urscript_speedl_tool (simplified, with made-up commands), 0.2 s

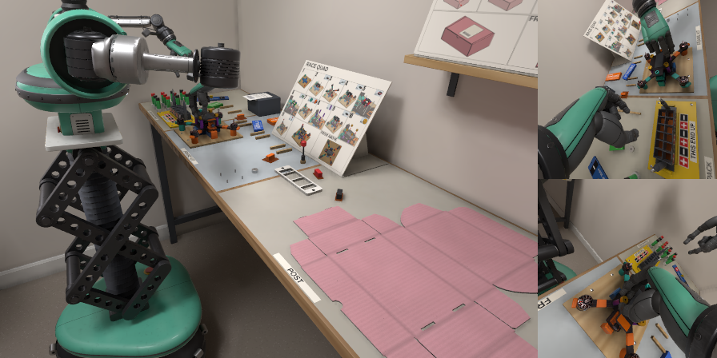R -253 403 1264, 1 100 1, -76 0 66, 13, tips 15 33 124, 24 60 125, 7 62 125, -10 40 66, -21 40 59. L -361 309 1522, 1 100 0, -92 1 39, 21, tips 15 -22 125, 16 -72 125, 6 -44 75, -10 -40 66, -21 -39 60. Base. Camera 494, 0 47 88, 100 1 0

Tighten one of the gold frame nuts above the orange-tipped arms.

right: speedl(in_tool([0.000, 0.000, 0.000, 0.00, 0.00, 0.00]), a=5)
right: rq_move(234)
right: set_thumb([0.001, 0.002, 0.000])
right: set_index([0.000, 0.000, 0.000])
right: set_middle([0.000, -0.017, 0.000])
right: set_ring([0.000, 0.000, 0.000])
right: set_little([0.000, 0.000, 0.000])
left: speedl(in_tool([0.000, 0.000, 0.000, 0.00, 0.00, 0.00]), a=5)
left: rq_move(200)
left: set_thumb([0.000, 0.000, 0.000])
left: set_index([0.000, 0.000, 0.000])
left: set_middle([0.000, 0.000, 0.000])
left: set_ring([0.000, 0.000, 0.000])
left: set_little([0.000, 0.000, 0.000])
set_base([0.000, 0.000, 0.00])
